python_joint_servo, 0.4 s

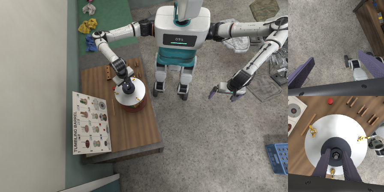R joints 103 61 -89 106 -80 100 -6, 432 -304 251, 0 0 -100, -79 62 0, 33. L joints -34 132 32 107 120 -72 36, 428 311 240, 0 0 -100, 0 -100 0, 128. Torso joints 391. Base. Camera 860 -24 1163, -38 -16 -91, -18 98 -10
right.servo_j([1.804, 1.062, -1.561, 1.849, -1.399, 1.748, -0.101])
right.gripper.move(0.033)
left.servo_j([-0.597, 2.298, 0.552, 1.875, 2.098, -1.253, 0.626])
left.gripper.move(0.128)
torso.move(0.391)
base.move(0.000, 0.000, 0.000)

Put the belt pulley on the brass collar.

right.servo_j([1.804, 1.061, -1.561, 1.848, -1.400, 1.749, -0.101])
right.gripper.move(0.050)
